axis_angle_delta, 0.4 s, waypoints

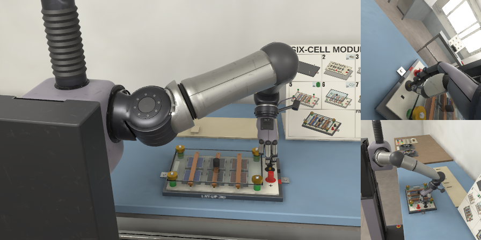R 355 -385 52, -4 -1 -100, -99 -10 4, 7, tips 12 28 104, 21 47 106, 5 48 105, -8 36 47. Base. Camera -679 -430 694, 86 24 -45, 25 -97 -5

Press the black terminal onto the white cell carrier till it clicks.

position: 0.0 0.0 -1.0; rotation: 0.67 -0.75 0.02 0.5; gripper: 0.0; thumb: 0.2 1.5 -0.5; index: -0.3 -0.9 -0.3; middle: 0.0 -0.6 -0.3; ring: 0.0 0.0 0.0
base: 0.0 0.0 0.0
